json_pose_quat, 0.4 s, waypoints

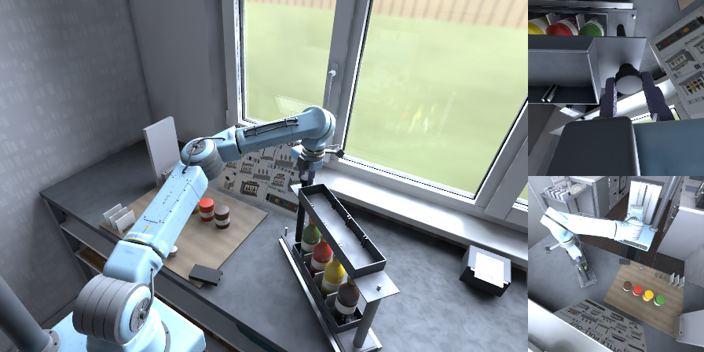R 650 -145 313, -1 1 -100, 42 91 0, 32. Base. Camera -81 -438 886, 69 43 -58, 54 -84 1
{"arm": {"position": [0.650, -0.145, 0.313], "rotation": [0.004, -0.214, -0.977, -0.002], "gripper": 0.032}, "base": [0.000, 0.000, 0.000]}

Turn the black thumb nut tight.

{"arm": {"position": [0.641, -0.139, 0.317], "rotation": [-0.001, -0.580, -0.814, -0.002], "gripper": 0.001}}
